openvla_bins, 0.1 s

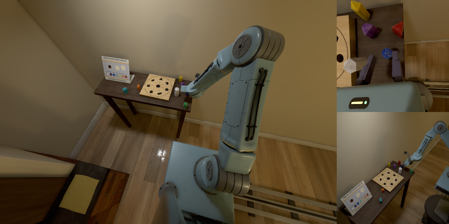R 165 -164 817, 6 -20 98, 100 8 -5, 39. Camera 699, 0 -50 -87

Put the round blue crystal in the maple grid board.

128 130 136 128 128 128 138
